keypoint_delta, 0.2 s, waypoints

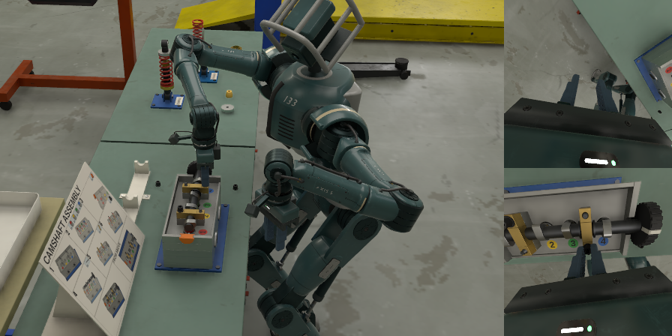R -114 1072 1563, 1 100 0, -12 0 99, 12. L 73 987 1196, 0 100 0, -57 0 82, 33. Base. Camera 1229, 1 55 84, 100 -2 0

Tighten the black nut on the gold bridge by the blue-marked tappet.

R500500499489500515511500489 B500500500
